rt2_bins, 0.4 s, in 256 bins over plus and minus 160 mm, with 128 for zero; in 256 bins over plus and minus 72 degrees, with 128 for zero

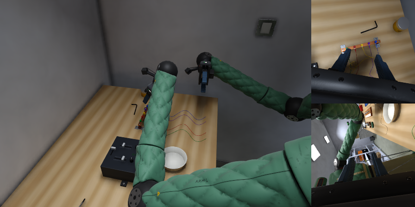R 695 16 234, -69 71 -14, 10 -10 -99, 41. L 856 207 159, 50 11 -86, 26 -97 2, 60. Camera 122 668 758, 67 -45 -59, -57 -82 -2

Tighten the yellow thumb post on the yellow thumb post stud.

0 128 128 128 128 128 128 160 128 126 128 128 128 128 116
